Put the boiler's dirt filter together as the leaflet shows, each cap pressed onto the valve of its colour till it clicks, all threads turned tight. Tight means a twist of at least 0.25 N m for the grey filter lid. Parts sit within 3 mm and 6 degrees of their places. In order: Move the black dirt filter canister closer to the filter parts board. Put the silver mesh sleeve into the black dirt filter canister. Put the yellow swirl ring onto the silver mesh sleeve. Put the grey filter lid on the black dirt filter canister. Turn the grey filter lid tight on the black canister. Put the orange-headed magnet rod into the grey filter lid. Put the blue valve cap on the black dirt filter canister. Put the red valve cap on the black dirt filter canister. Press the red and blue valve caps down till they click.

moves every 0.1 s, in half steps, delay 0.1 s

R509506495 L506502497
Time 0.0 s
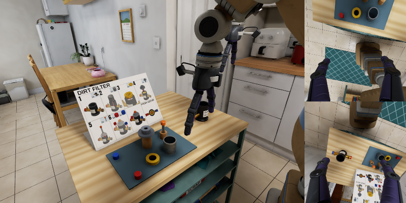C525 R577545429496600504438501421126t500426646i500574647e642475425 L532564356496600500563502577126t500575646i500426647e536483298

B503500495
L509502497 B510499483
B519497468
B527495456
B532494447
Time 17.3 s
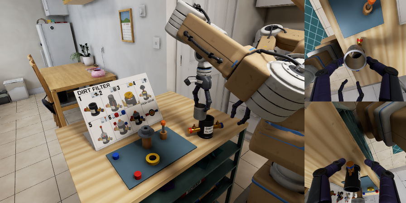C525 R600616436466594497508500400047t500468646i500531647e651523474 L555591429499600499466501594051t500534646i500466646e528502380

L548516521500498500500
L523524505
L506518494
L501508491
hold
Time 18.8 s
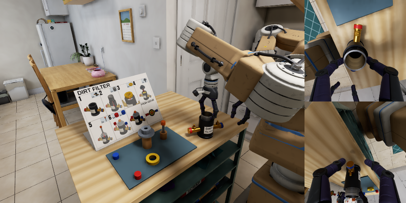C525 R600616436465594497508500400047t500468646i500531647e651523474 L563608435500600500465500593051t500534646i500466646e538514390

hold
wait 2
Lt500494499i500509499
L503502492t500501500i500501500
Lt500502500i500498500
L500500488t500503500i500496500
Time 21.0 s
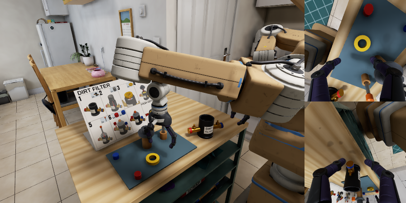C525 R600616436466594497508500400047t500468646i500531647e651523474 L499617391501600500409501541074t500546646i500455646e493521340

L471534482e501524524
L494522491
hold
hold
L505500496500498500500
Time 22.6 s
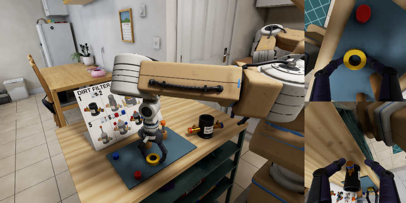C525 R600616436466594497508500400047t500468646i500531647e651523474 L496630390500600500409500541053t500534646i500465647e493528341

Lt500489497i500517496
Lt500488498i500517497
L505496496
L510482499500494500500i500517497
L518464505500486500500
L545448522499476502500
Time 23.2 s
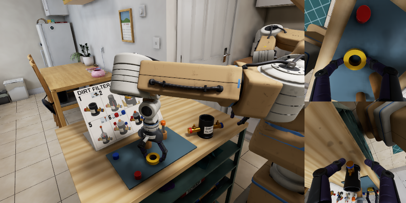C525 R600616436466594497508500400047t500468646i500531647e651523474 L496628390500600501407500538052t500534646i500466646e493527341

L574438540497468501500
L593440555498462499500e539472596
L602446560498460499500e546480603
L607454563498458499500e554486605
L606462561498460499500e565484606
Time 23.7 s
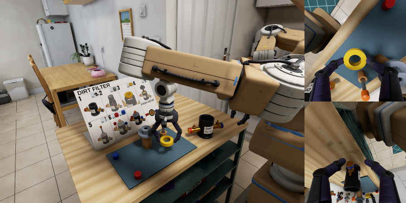C525 R600616436466594497508500400047t500468646i500531647e651523474 L516613404500600500400500508051t500534646i500466646e500519358

L609466563500458500500e575480602
L609470563500458500500e582488598
L608476562498460499500e589492590
L611478564498462499500e600498588
L609486563500476500500e604506578
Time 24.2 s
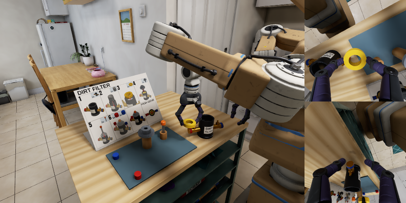C525 R600616436466594497508500400047t500468646i500531647e651523474 L544604422500600499404499471051t500534646i500466646e521512380

L599494556500490500500
L578502541
L550512522
L523512505
hold
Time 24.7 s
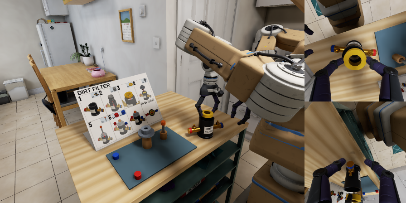C525 R601616436465594497508500400047t500468646i500531647e651523474 L563604435499600499407499464051t500534646i500466646e538514390

L500504488501500498500
hold
L501502491
hold
hold
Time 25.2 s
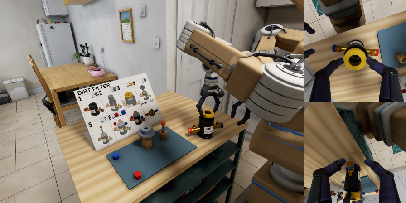C525 R600616436465594497508500400047t500468646i500531647e651523474 L563604435500600500407500464051t500534646i500466646e537514390

hold
hold
L499504490
L498504489
hold
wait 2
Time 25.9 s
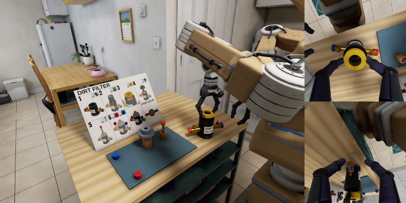C525 R600616436465594497508500400047t500468646i500531647e651523474 L563604435500600500407500464051t500534646i500466646e537514389

L501510491
L501518491
L501520491
L501518491
L503512492
hold
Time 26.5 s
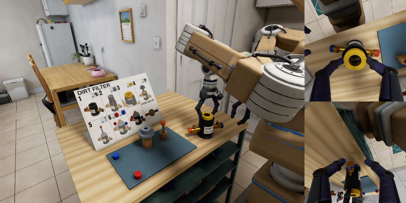C525 R600616436465594497508500400047t500468646i500531647e651523474 L562608435500600499407500464051t500534646i500466646e536517390

hold
L502504489
Lt500491499i500513498
L502502489t500497500i500505500
Lt500501500i500499500
Lt500503500i500497500
L499500490t500505500i500495500
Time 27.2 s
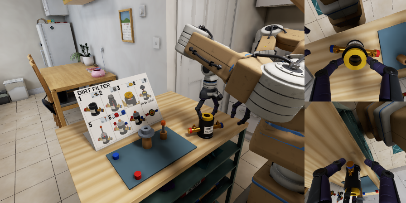C525 R600616436465594497508500400047t500468646i500531647e651523474 L562608435500600500407500464054t500535646i500465647e536517390

L488494485499496502500t500509500i500491500
L471488482500492500500t500503500i500498500
L443484471500488500500
L417482463500484500500
L401482458498480499500
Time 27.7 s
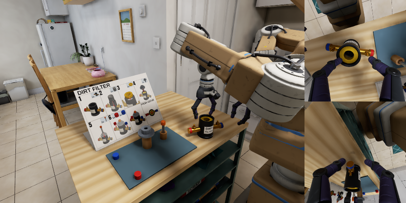C525 R600616436465594497508500400047t500468646i500531647e651523474 L554605432500600500409500459065t500541646i500460646e527514384

L395482457497478501500t500499500e448494462
L395484457497478501500e457494463
L397484460497478501500
L397486460497478501500
L393486460500476500500
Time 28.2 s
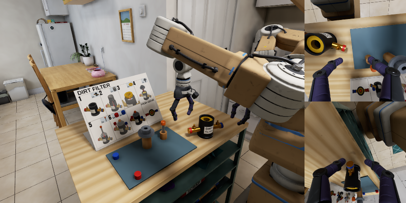C525 R600616436465594497508500400047t500468646i500531647e651523474 L525600423500600499419500442063t500540646i500460646e511510369

L394492458500478500500
L398496459497480501500
L404502460496480500500
L417508466497482501500
L445518472497488501500
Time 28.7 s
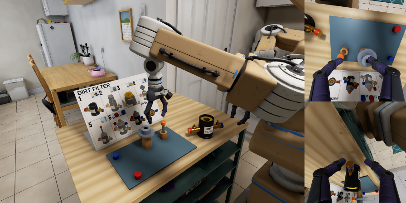C525 R600616436466594497508500400047t500468646i500531647e651523474 L496597415501600499432500426063t500540646i500460646e503512358

L476524478497494501500
L501520484
L514512485e524516551
hold
hold
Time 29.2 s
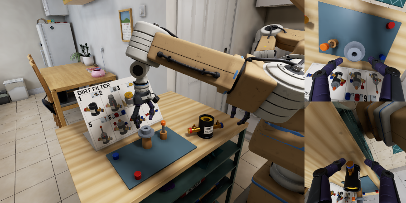C525 R600616436466594497508500400047t500468646i500531647e651523474 L488600414500600500437500423063t500540646i500460646e502512358

L524528485t500495500i500505500
L526548486
L523556486496502500500t500495500i500505500
L520552487t500495500i500505500
L519532486t500495500i500505500
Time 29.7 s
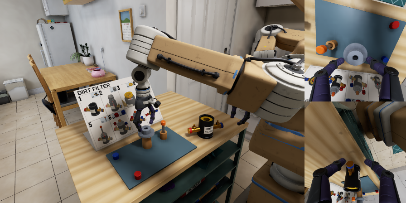C525 R600616436466594497508500400047t500468646i500531647e651523474 L489607414500600499437499423054t500535646i500465647e502516359

L519514486t500494500i500505500
Lt500494500i500505500
Lt500494500i500505500
Lt500498500i500501500
Lt500487496i500519495
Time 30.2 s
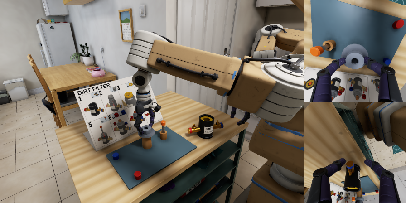C525 R600616436466594497508500400047t500468646i500531647e651523474 L488610414500600499437499422042t500528647i500470647e501518360

Lt500475490i500536485
Lt500467485i500546476
Lt500469486
Lt500468485i500546476
L524506485
L526506486t500469486
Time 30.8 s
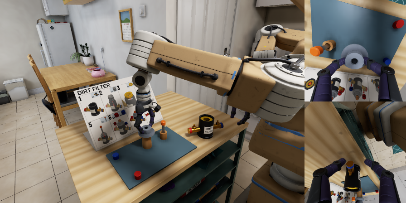C525 R600616436466594497508500400047t500468646i500531647e651523474 L488610414500600499437499422037t500525645i500472646e501518360

hold
hold
hold
hold
R485498505499492516500 L521488485497500498500
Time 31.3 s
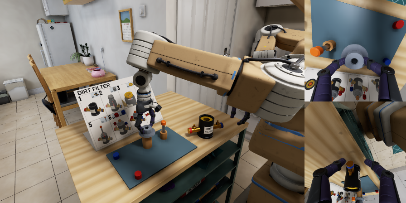C525 R600616436466594497508500400047t500468646i500531647e651523474 L489610414500600499437499422037t500525645i500472646e502518360

R468496517497484531500 L521464485497496498500
R465500525495482535500 L524434485497490498500
R472506522496484533500 L531416484497486498500e536462537
R482506513498490522500 L555422492497482498500e545458545
R495504504 L581442504494482498500e553466558
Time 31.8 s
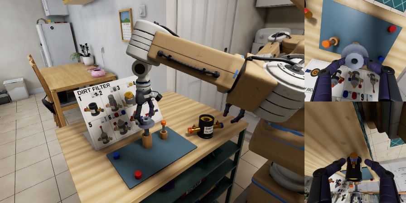C525 R592616441445583488520500402047t500468646i500531647e672536480 L490593415499600501447500415037t500525645i500472646e504507357

L606468513494480498500e555480566
L623482519497478498500e559484571
L627494520497476498500e558498573
L628494522498474499500e563500576
L624500522498476499500e567504574
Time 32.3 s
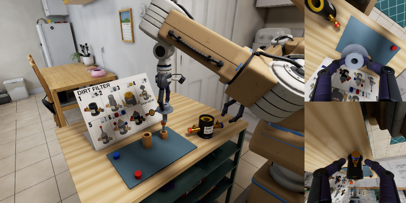C525 R591616441444582488521500402047t500468646i500531647e673536480 L517585423499600500467500406037t500525645i500472646e515499366

L624500522499476497500e570510573
L623500524499480497500e575514572
L624500525499484497500e584512570
L621504523e587516565
L612508517
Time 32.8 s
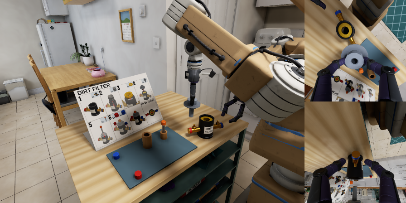C525 R591616441444582488521500402047t500468646i500531647e673536480 L548584431499600499484499401037t500525645i500472646e533497379

L583514511
L550518503
L524514496
hold
hold
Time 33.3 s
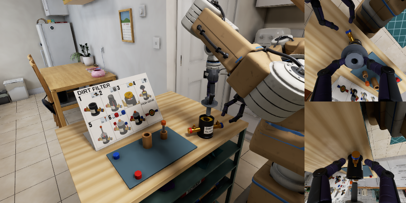C525 R592616441444582488521500402047t500468646i500531647e672537480 L564587435500600500484500401037t500525645i500472646e541500384

hold
R493512493 L498512489
R482524491 L491520487500498500500
R476536489 L491526487
R474540488t500505500i500494500 L495530490
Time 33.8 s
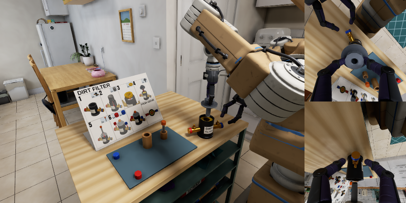C525 R589619441444582488521500402047t500468646i500531647e669540479 L563589435500600500484500401037t500525645i500472646e539502385

R479534489 L501540491
R485526490t500505500i500494500 L503548492
R491516492t500505500i500494500 L504554490
Rt500505500i500494500 L502552489
Rt500505500i500494500 L502540489
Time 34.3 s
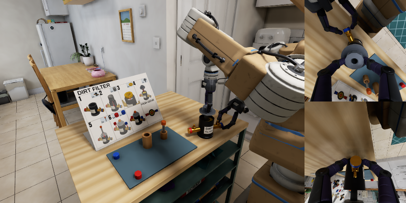C525 R584626440444582488521500402032t500475646i500523647e665545478 L562600435500600500484500401037t500525645i500472646e537509388

Rt500505500i500499499 L501526491
Rt500504500i500500499 L501516491
Rt500501500i500497499
Rt500511496i500479493
Rt500522490i500463483
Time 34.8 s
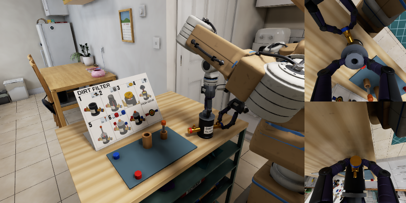C525 R584625440444582488521500402024t500480646i500520646e665545478 L562604434500600500484500401037t500526645i500472646e537511388

Rt500530484i500455473
hold
Rt500530484
hold
Rt500529485 L501506491500504500500
L500504493500530500500e520504510
L500502493500560500500
L500502496500586500500
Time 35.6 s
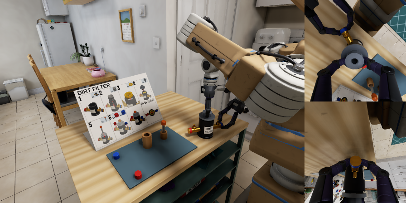C525 R584626440444582488521500402022t500481645i500520646e665545478 L562604435500600501463501407037t500526645i500472646e538509388

L500502496500604500500
L500502496500612500500
L500502496500612500500
L500502496500612500500e515518514
L500502496500614500500e509526515
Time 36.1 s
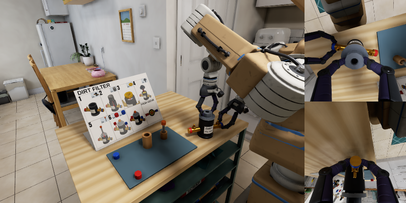C525 R584626440444582488521500402022t500481645i500520646e665545478 L562604435501600500402501479037t500526645i500472646e541505388

L502504494500614500500e508530517
L502502494500614500500e512526515
L504502493500614500500e515522514
L503502492500614500500e512524515
L503502492500612500500e512524515
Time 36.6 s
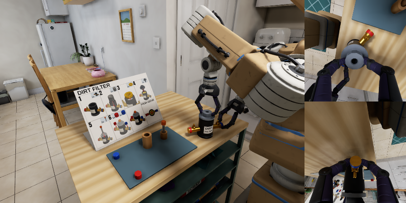C525 R584626440444582488521500402022t500481645i500520646e665545478 L563604436501600500433501574037t500526645i500472646e542506388

L504502490500612500500e513520513
L504502490500612500500e513520513
L504502490500614500500e510524514
L504502490498612499500e509524513
R500500496 L502502489498612499500e511520512
